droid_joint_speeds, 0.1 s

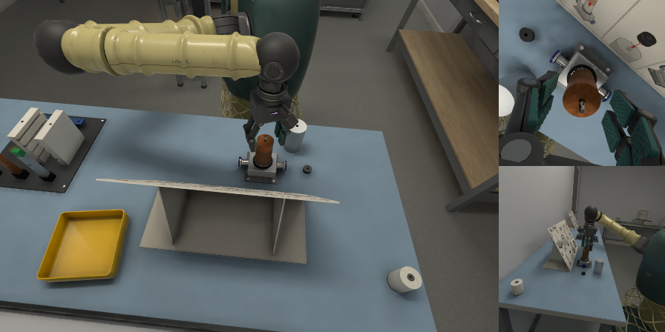R joints 125 58 77 121 -65 -96 63, 581 -237 1000, -1 0 -100, -2 -100 0, 68. Torso joints 455. Base. Camera 969 -422 1504, -52 19 -83, 31 95 3

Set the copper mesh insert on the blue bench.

[-0.01, 0.01, -0.02, 0.02, -0.02, 0.02, 0.00, 0.38, -0.001, 0.000, 0.000, 0.00]
